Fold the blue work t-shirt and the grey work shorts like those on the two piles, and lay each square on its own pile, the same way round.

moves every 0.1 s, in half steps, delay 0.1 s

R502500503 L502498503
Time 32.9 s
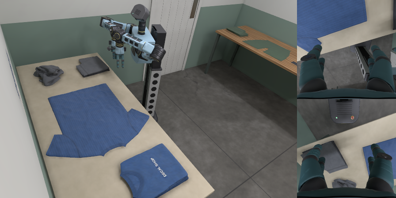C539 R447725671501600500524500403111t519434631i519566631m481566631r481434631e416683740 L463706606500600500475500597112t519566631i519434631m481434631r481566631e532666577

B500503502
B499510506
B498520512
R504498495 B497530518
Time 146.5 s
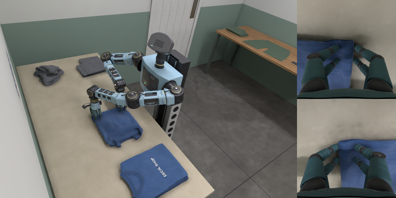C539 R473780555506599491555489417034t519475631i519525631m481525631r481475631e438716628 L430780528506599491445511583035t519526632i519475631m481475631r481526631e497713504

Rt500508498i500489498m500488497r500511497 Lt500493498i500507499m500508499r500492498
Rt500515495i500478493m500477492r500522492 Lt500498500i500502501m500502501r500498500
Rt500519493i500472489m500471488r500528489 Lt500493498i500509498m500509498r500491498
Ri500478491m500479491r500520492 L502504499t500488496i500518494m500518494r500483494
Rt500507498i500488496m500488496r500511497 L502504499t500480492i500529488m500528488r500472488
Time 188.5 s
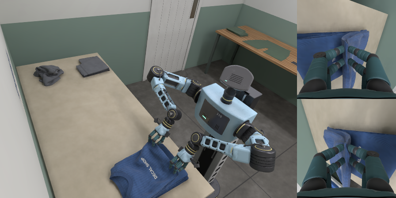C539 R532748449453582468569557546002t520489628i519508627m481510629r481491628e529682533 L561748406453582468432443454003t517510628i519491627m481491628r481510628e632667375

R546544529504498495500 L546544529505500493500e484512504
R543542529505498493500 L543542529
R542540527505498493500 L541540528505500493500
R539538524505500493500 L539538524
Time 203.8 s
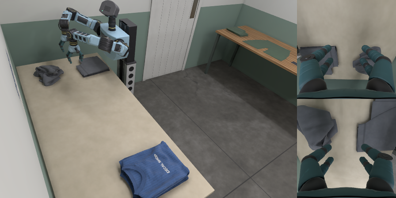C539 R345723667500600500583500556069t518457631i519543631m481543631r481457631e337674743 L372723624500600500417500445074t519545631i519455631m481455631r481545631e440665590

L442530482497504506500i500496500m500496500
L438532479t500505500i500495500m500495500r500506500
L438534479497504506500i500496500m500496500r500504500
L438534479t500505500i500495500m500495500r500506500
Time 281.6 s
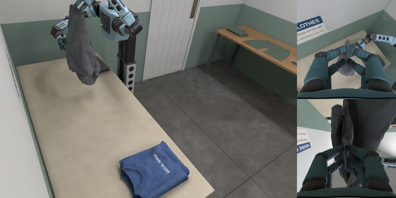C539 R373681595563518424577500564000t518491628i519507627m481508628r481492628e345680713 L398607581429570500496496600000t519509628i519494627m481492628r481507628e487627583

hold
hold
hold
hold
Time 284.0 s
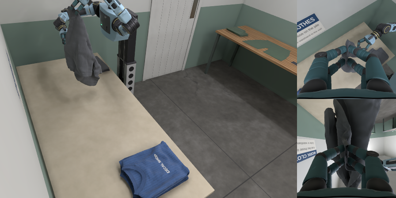C539 R374678610554537424583488554000t518491628i519507627m481508628r481492628e335664728 L394611582438579502507503600000t519509628i519494627m481492628r481507628e481622584

R509476566531514503500 L478518505490516483500
R511476565531512503500t501525484 L475518509490514483500
R510476563531512503500 L475518509489514483500
R513476561531512503500 L475520509489514483500
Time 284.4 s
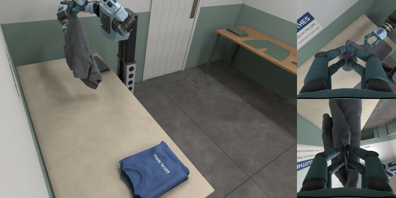C539 R375675620548550428587481545000t518491628i519507627m481508628r481492628e333652735 L390615582446584503516507598000t519509628i519494627m481492628r481507628e475619584

R514476558532512505500 L475520509489516483500
R516474558534512504500 L475520509489516483500
R517472555533512502500 L475520509489516483500
R517472552531512503500e509444509 L474522507490516483500
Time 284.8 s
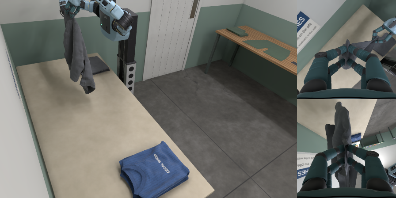C539 R377671629541564435591476534000t518491628i519507627m481508628r481492628e333643738 L386618583455589501525511596000t519509628i519494627m481492628r481507628e470617585

R520472548531514503500 L474522510490516483500
R522472547531516506500 L474522510491516484500
R523472546531520506500 L474524510491518484500
R523472546530522509500 L474524507494520485500
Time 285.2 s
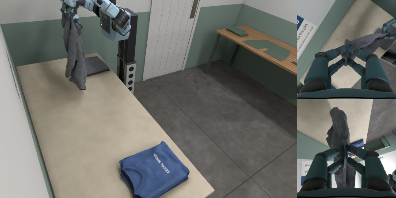C539 R380667637535575444594473522000t518491628i519507627m481507628r481492628e336633739 L381622583464593501535513593000t519509628i519494627m481492628r481507628e463615586

R524472544530524509500 L473526508496522484500
R524470544530524509500 L473526508496522484500
R523468542530524509500 L472526511494522485500
R525468541530524509500e531442485 L472528511494522485500
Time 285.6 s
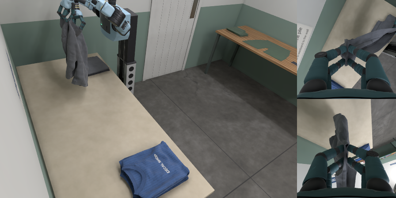C539 R383663643526584452596474507000t518491628i519507627m481507628r481492628e338626739 L378626584471596502546512588000t519509628i519494627m481492628r481507628e458615587

R525466541530524509500e533442486 L470528512494522485500
R527466540530524509500 L470530512496522484500
R527464540530524509500 L470530512497522486500
R529464539530526509500 L470530512497520486500e452498517
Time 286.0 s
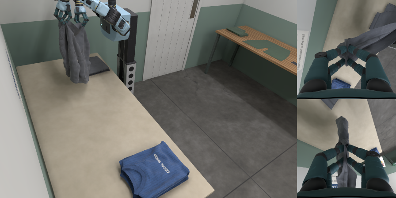C539 R387658650515593466597480488000t518491628i519507627m481507628r481492628e345615736 L372632586481598503558509581000t519509628i519494627m481492628r481507628e449615589

R528464537530526509500 L470530512495520487500
R529464536530524509500 L468532513494522485500
R531464535530524509500 L468534513494522485500
R532462533529524507500 L467534514494522485500
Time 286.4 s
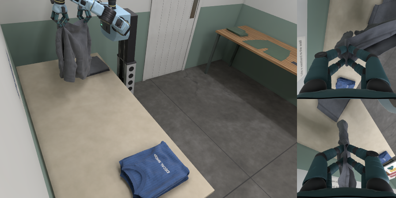C539 R392652656506598481595488471000t518491628i519507627m481507628r481492628e351608732 L367637587490599502568506573000t519509628i519494627m481492628r481507628e441615592

R531462531529524507500 L468534513494522485500
R528468526526522506500 L473528513495518487500
R523474521521516504500 L479522512497514490500
R517484514514510504500e523484487 L488514507
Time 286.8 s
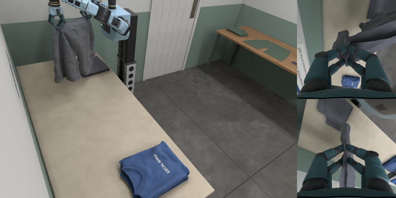C539 R395647661501600494591496459000t518491628i519507627m481507628r481492628e356603728 L362642588497600501576502565000t519509628i519494627m481492628r481507628e435616595

L495506503
hold
L501498502498502501500
hold
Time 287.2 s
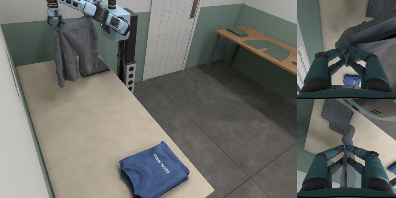C539 R397645662499600500589501455000t518491628i519507627m481507628r481492628e359601727 L361644589500600500578500563000t519509628i519494627m481492628r481507628e432617596

hold
hold
hold
hold
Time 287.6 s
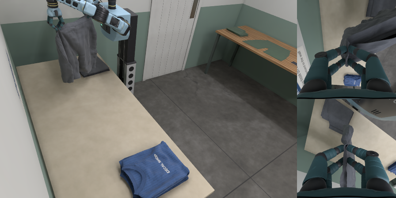C539 R397645662499600500589501455000t518491628i519507627m481507628r481492628e359601727 L360645589500600500578500562000t519509628i519494627m481492628r481507628e432617596

hold
hold
hold
hold
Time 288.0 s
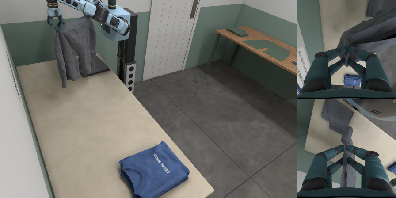C539 R397645662499600500589501455000t518491628i519507627m481507628r481492628e359601727 L360645589500600500578500562000t519509628i519494627m481492628r481507628e432617596

hold
hold
hold
hold
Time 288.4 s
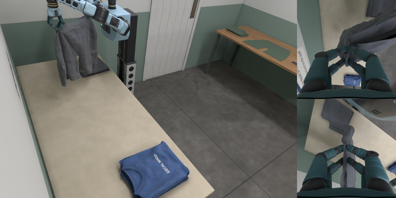C539 R397645662499600500589501455000t518491628i519507627m481507628r481492628e359601727 L360645589500600500578500562000t519509628i519494627m481492628r481507628e432617596

hold
hold
hold
B499501499
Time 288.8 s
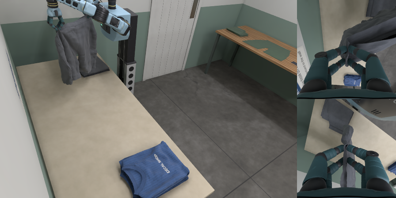C539 R397645662499600500589501455000t518491628i519507627m481507628r481492628e359601727 L360645589500600500578500562000t519509628i519494627m481492628r481507628e432617596

B498505498
B497510497
B496515496
B494519494
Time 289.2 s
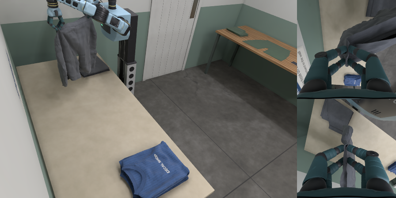C539 R399645661500600500589500455000t518491628i519507627m481507628r481492628e362601725 L361644589500600500579500562000t519509628i519494627m481492628r481507628e434617594

B493523492
B492527491
B490530490
B489534489
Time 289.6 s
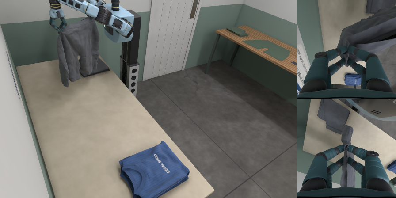C539 R406645655499600500588500453000t518491628i519507627m481507628r481492628e372601720 L367645584500600500580500560000t519509628i519494627m481492628r481507628e441617587

B488538488
B487542487
B486545485
B485549484
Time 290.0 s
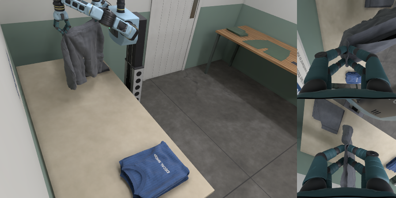C539 R418645646499600500586500449000t518491628i519507627m481507628r481492628e387601711 L376645576500600500582500557000t519509628i519494627m481492628r481507628e450617576

B484552483
B484554483
B483556482
B482559481
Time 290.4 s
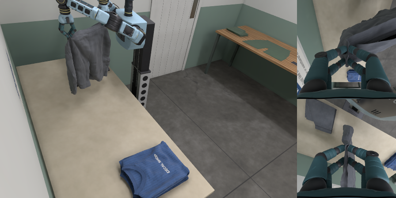C539 R433645632499600500584501445000t518491628i519507627m481507628r481492628e405601699 L388644564500600500585500553000t519509628i519494627m481492628r481507628e462617560

B481562480
B481563479
B481564479
B480566479
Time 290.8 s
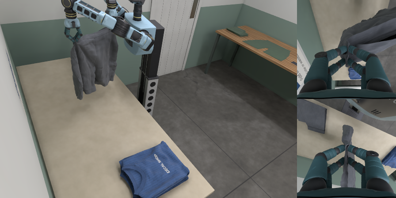C539 R448645617499600500580500441000t518491628i519507627m481507628r481492628e421601688 L399645552500600500588500548000t519509628i519494627m481492628r481507628e471617547

B480567479
B480568478
B480568478
B479568478
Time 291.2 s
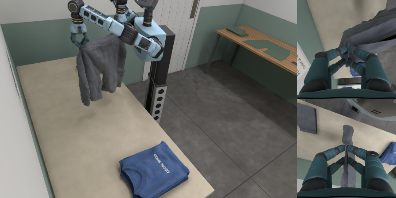C539 R467645595499600500576501435000t518491628i519507627m481507628r481492628e448601665 L414645534500600500591500542000t519509628i519494627m481492628r481507628e487617521

B479568478
B479568478
B480568478
B480566478
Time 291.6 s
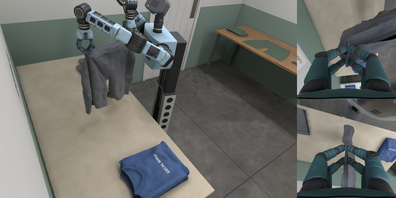C539 R482645577499600500572501431000t518491628i519507627m481507628r481492628e464601650 L425645519500600500593500537000t519509628i519494627m481492628r481507628e495617504

B481565479
B481564479
B481562480
B482560480
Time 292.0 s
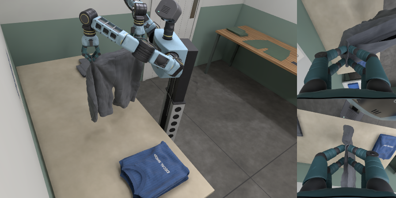C539 R497645554499600500567501426000t518491628i519507627m481507628r481492628e487601626 L436645500500600500595500530000t519509628i519494627m481492628r481507628e507617478

B483557482
B483555482
B484552483
B485550484
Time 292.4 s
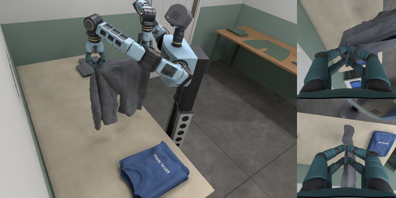C539 R507645537499600500563501423000t518491628i519507627m481507628r481492628e499601612 L444645486500600500597500525000t519509628i519494627m481492628r481507628e512617463

B486546485
B486543486
B488540487
B489536488
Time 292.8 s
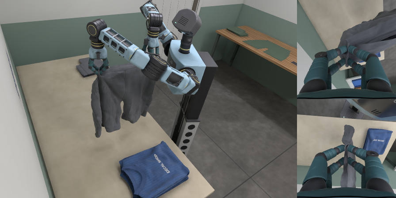C539 R516645521499600500560501420000t518491628i519507627m481507628r481492628e510601596 L450645473500600500598500521000t519509628i519494627m481492628r481507628e517617447

B490532490
B491528491
B492524492
B494520493
